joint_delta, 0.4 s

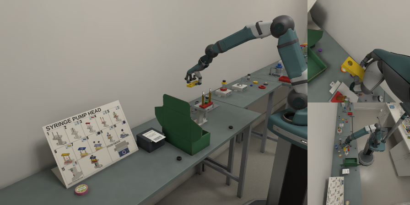R joints 70 16 102 28 2, 270 -523 287, 0 6 -100, 32 -95 -5, 17, tips 17 25 107, 17 67 108, 6 45 62. Torso joints 638. Base. Camera 1136 545 763, -44 -81 -39, -87 50 -4

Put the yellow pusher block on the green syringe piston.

R566417640417488485t500504498i501494498m500500500 B500500500
